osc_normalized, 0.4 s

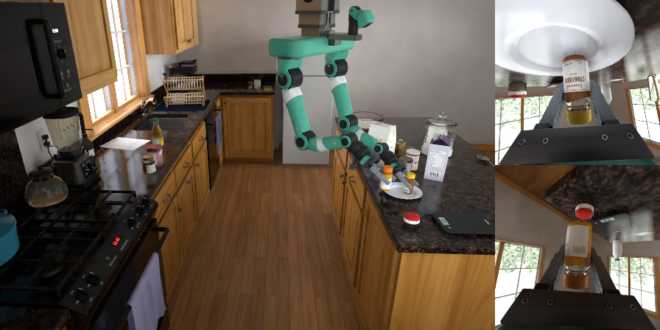R 545 -201 194, 85 0 -53, 0 100 0, 43. L 531 108 53, 83 -18 -53, 21 98 0, 42. Base. Camera 1124 -1606 867, -65 65 -39, 71 70 -2

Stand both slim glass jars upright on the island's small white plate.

[0.000, 0.000, 0.000, 0.000, 0.000, 0.000, 0.19, 0.001, 0.000, 0.006, 0.000, 0.000, 0.000, -0.63, 0.000, 0.000, 0.000]
